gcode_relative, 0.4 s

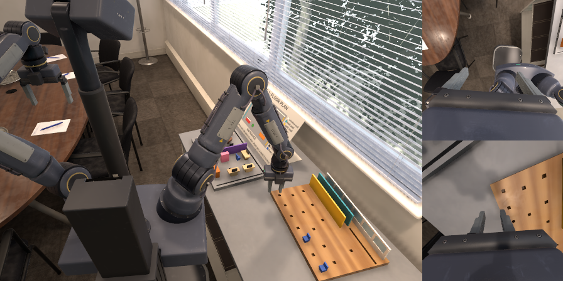R 163 -536 100, 0 0 -100, -15 -99 0, 34. L 277 270 513, 0 0 -100, 0 -100 0, 110. Base. Camera -568 -225 958, 79 -5 -62, -8 -100 -2

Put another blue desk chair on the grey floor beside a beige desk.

T1 G91 G1 X-82.0 Y-30.9 Z0.1 A0.1 B-0.2 C-39.5 S33.5
T2 G91 G1 X-0.3 Y0.0 Z0.1
